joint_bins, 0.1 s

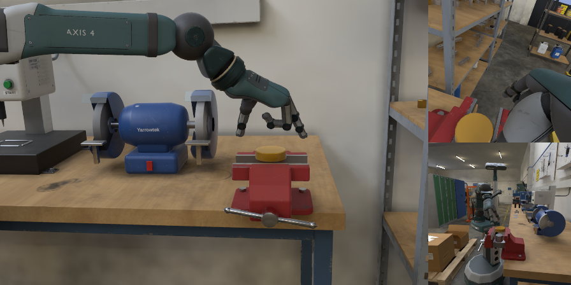R joints -68 34 60 42 39, 304 689 1063, -27 34 -90, 79 61 0, 72, tips 16 -12 123, 15 106 124, 6 44 75. Torso joints 491. Camera 887 134 1245, -79 57 -24, 59 80 -4

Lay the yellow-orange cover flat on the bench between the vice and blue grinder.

127 129 130 126 129 183 127 131 129 128 125 129 128 128 128 128
